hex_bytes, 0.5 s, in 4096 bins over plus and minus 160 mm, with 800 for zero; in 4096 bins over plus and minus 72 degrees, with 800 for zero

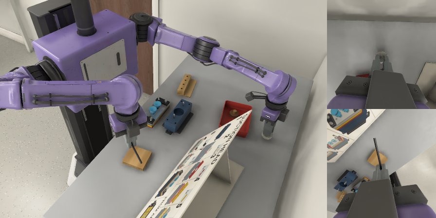R -92 662 499, -1 100 1, -89 0 -45, 4. L 396 761 631, 9 99 -8, -64 0 -77, 13. Base. Camera 808, 1 72 69, 100 -1 0

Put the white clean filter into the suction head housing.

800800800800800800FF839BA285A57AF7D1B5CFEC800800800
